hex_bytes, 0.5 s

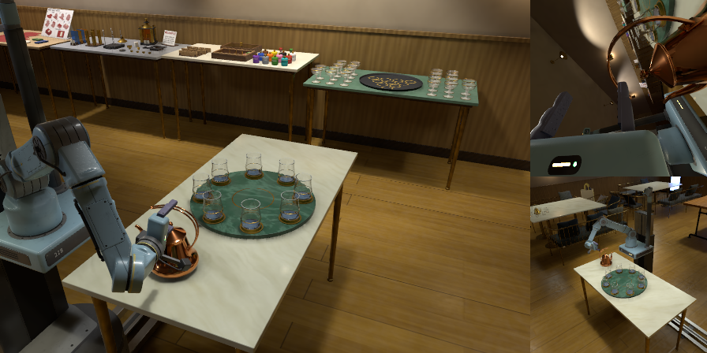R -250 639 911, 27 4 96, -22 97 2, 72. Base. Camera 827, 0 47 88, 100 0 0

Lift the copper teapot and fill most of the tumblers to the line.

8057F386F86E806987000800800800
